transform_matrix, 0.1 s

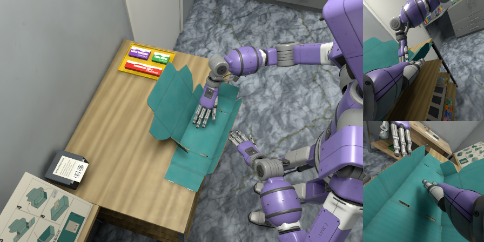R 465 -115 863, -4 -13 -99, 18 97 -14, 30, tips 55 104 75, 27 143 97, 4 155 100, -18 145 98. L 277 68 877, 8 -10 -99, -65 75 -12, 28, tips 55 -104 74, 27 -144 96, 4 -150 106, -16 -139 104. Base. Camera 379 554 1994, 15 -45 -88, -96 -29 -2
right matrix: -0.982 0.185 -0.036 0.465 0.188 0.973 -0.132 -0.115 0.010 -0.136 -0.991 0.863; gripper: 0.030; thumb: 0.055 0.104 0.075; index: 0.027 0.143 0.097; middle: 0.004 0.155 0.100; ring: -0.018 0.145 0.098
left matrix: -0.755 -0.650 0.079 0.277 -0.655 0.749 -0.096 0.068 0.004 -0.124 -0.992 0.877; gripper: 0.028; thumb: 0.055 -0.104 0.074; index: 0.027 -0.144 0.096; middle: 0.004 -0.150 0.106; ring: -0.016 -0.139 0.104
base: 0.000 0.000 0.000

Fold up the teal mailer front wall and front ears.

right matrix: -0.981 0.178 -0.077 0.460 0.191 0.956 -0.222 -0.119 0.034 -0.232 -0.972 0.847; gripper: 0.015; middle: 0.003 0.133 0.119
left matrix: -0.747 -0.660 0.082 0.290 -0.665 0.740 -0.098 0.066 0.004 -0.128 -0.992 0.882; index: 0.027 -0.144 0.097; middle: 0.004 -0.154 0.102; ring: -0.020 -0.149 0.088
